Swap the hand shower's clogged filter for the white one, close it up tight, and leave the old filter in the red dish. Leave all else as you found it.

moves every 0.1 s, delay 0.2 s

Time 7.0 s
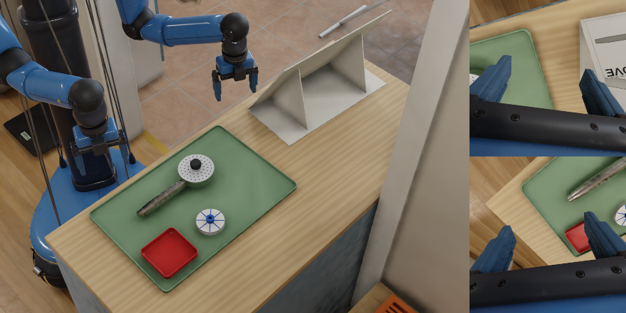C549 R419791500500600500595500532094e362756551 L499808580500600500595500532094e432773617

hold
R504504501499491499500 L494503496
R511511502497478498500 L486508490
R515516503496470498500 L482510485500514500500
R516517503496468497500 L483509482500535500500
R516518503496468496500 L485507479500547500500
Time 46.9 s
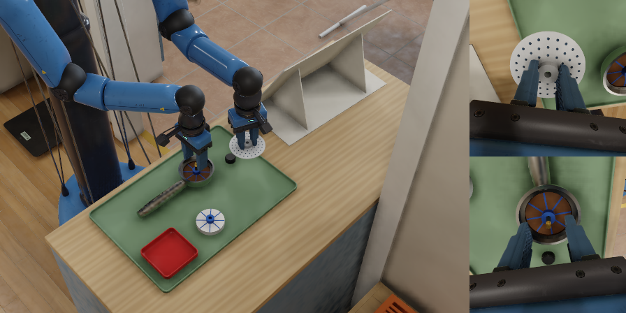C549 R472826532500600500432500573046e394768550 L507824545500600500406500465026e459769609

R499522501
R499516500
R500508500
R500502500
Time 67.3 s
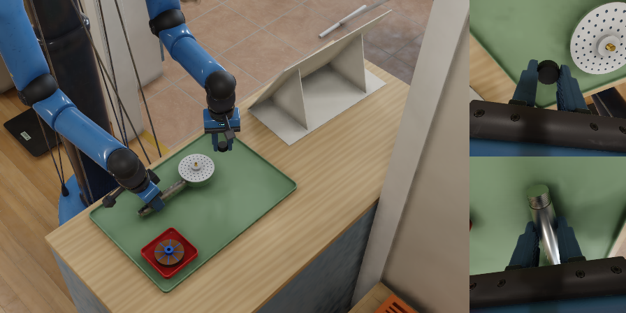C549 R445840508522595521431500573027e374772548 L489825543500600500400500494029e452771614

L466501477
L473501482
L485500490
L495500497
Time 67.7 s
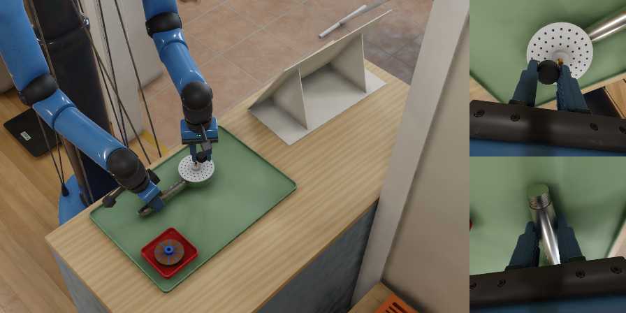C549 R445840508522595521431500573027e374772548 L474825534500600501400500494029e450770610

hold
hold
L500502501
L500505501
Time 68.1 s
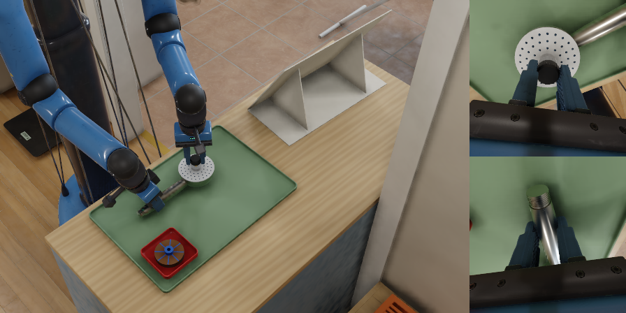C549 R445840508522595521431500573027e374772548 L472825532500600500400500494029e449770609

L500508501
L500508500500504500500
L500505500500525500500
L500501500499547500500
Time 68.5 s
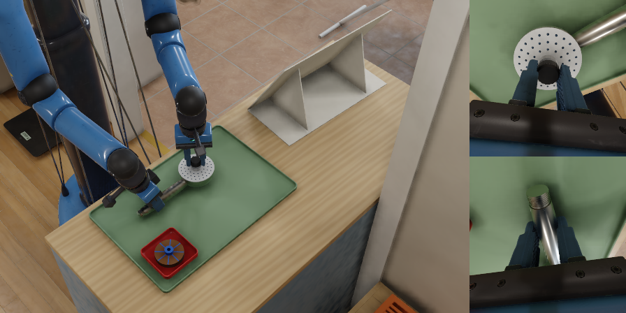C549 R445840508522595521431500573027e374772548 L472828533500600500400500495029e449770609

L500501500499556500500
L500501500500558500500
L500501500500559500500
L499501500500559500500
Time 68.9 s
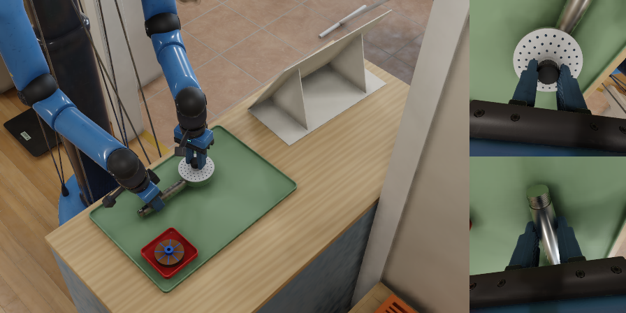C549 R445840508522595521431500573027e374772548 L472828533500600500420500560029e449770610

L499501500500559500500
L499501500500559500500
L499501501500559501500
L499501501500559501500
